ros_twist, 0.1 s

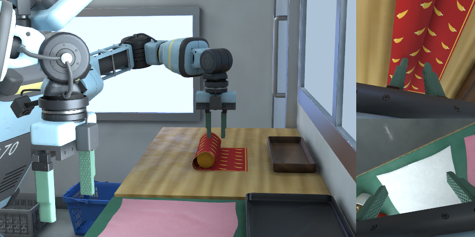R 439 -362 137, 0 0 -100, 0 100 0, 110. L 478 436 74, 0 0 -100, 98 18 0, 29. Base. Camera 813 -1035 391, -29 94 -18, 96 29 -1

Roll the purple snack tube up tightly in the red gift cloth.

right_twist: {linear: {x: 0.000, y: 0.000, z: 0.000}, angular: {x: 0.00, y: 0.00, z: 0.00}}
right_gripper: {position: 0.110}
left_twist: {linear: {x: -0.171, y: -0.032, z: -0.033}, angular: {x: 0.00, y: 0.00, z: 0.00}}
left_gripper: {position: 0.000}
cmd_vel: {linear: {x: 0.000, y: 0.000}, angular: {z: 0.00}}
